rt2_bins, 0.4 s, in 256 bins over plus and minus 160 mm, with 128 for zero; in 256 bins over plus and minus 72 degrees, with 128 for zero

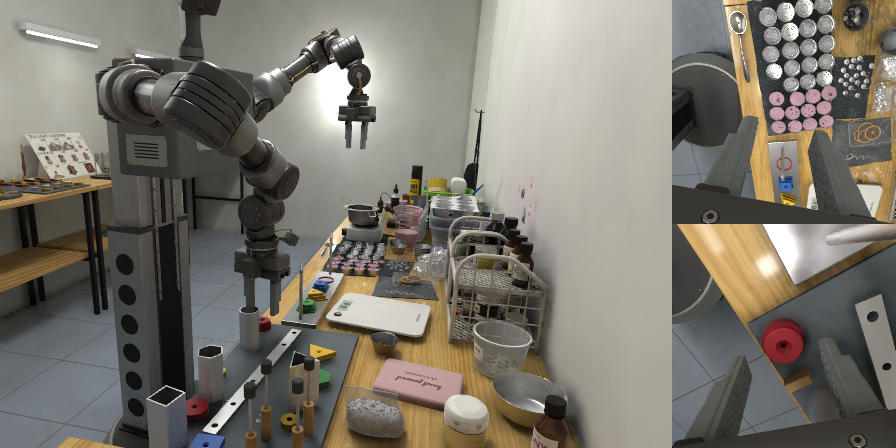R 382 -246 61, 0 0 -100, 99 -15 0, 53. L 399 350 370, 0 0 -100, 98 -18 0, 40. Base. Camera 803 -1037 461, -31 92 -24, 95 32 4

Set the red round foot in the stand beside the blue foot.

0 128 128 107 128 128 135 133 128 128 128 128 128 128 163 128 128 128
